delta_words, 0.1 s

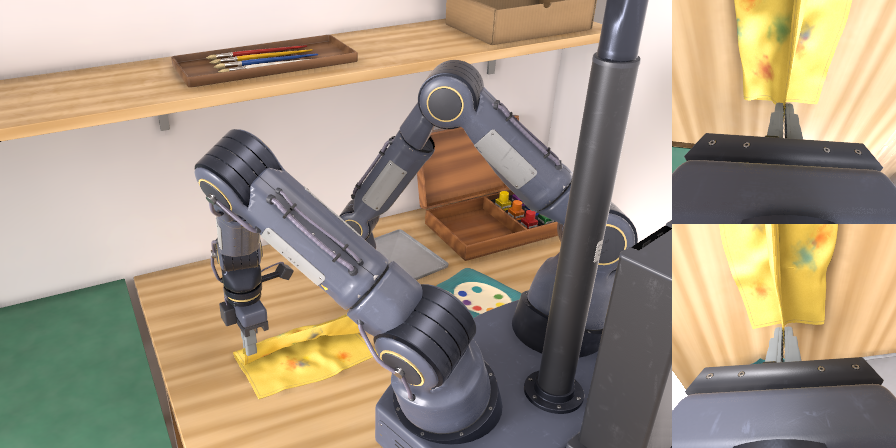R 28 893 1134, 0 100 0, -46 0 89, 2. L -184 890 1030, 0 100 0, 45 0 -89, 2. Base. Camera 962, -1 51 86, 100 2 0

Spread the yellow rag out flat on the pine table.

R right 11 down 25 near 20 tipaway 0 close 2 L right 12 down 27 near 23 tipaway 0 close 2 B500500500
